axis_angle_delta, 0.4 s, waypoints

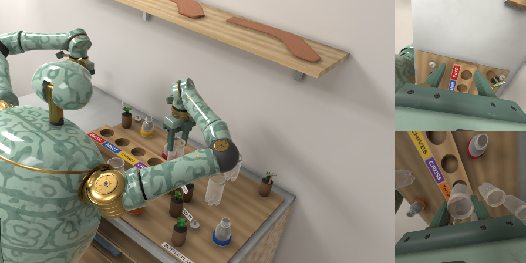R 488 -167 169, 0 0 -100, 98 -17 0, 53. L 434 284 201, 0 0 -100, 100 0 0, 67. Base. Camera -441 -801 929, 73 44 -52, 59 -80 15

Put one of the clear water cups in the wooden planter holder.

right position: -0.1 0.0 -1.4; rotation: 0.99 0.07 0.12 0.4; gripper: 5.2
left position: 0.0 0.0 0.0
base: 0.0 0.0 0.1
